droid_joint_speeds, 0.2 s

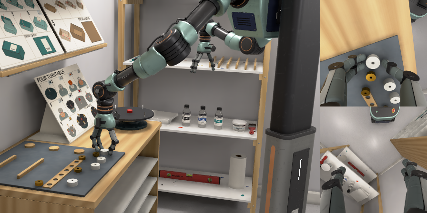R joints 37 -7 72 -6 -109 -88, 594 -181 227, 0 0 -100, 0 100 0, 126, tips 0 -75 146, 12 74 147, -12 74 147. L joints -19 53 67 62 -59 -5, 276 616 25, 0 0 -100, -96 -28 0, 37, tips 0 27 146, 12 -26 146, -12 -27 147. Torso joints 936. Base. Camera -1066 1407 595, 76 -60 -25, -61 -79 3

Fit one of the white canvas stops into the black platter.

[0.01, 0.00, -0.01, 0.00, 0.00, 0.00, 0.00, 0.000, 0.000, 0.000, 0.000, 0.000, 0.000, 0.000, 0.000, 0.000, 0.01, 0.00, -0.01, 0.00, 0.00, -0.01, 0.78, 0.000, -0.019, 0.000, 0.000, 0.014, 0.000, 0.000, 0.007, 0.001, 0.000, 0.000, 0.000, 0.00]
